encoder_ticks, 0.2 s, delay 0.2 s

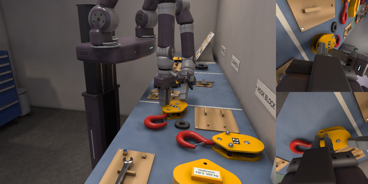R joints -15 23 56 100 -72 1 -76, 316 -121 951, 1 -1 -100, 29 96 0, 20. L joints -12 26 84 61 106 48 -97, 372 -37 952, 15 -76 -63, -19 -65 73, 0. Torso joints 879. Base. Camera 636 -892 1301, -48 81 -34, 86 50 -2
1875,2307,2689,3188,1233,2054,1179,20,1915,2349,3004,2739,3254,2590,939,0,879,0,0,2048

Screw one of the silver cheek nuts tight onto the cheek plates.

1876,2311,2681,3193,1230,2055,1176,0,1912,2353,3004,2736,3257,2587,939,0,879,0,0,2048
